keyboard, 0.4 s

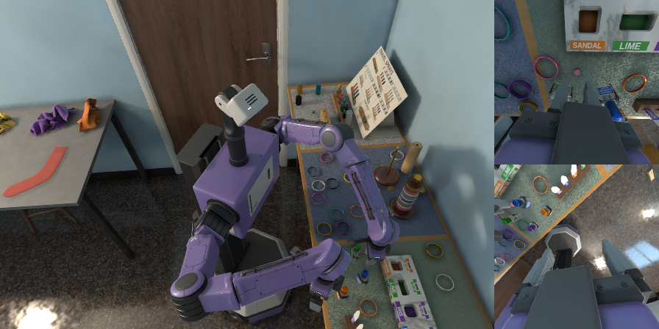R 128 949 320, 0 100 0, -46 0 -89, 94. L 350 1186 513, -1 100 1, -15 1 -99, 31. Base. Camera 1263, -7 77 64, 100 9 0

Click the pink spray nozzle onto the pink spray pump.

L> a1 f25
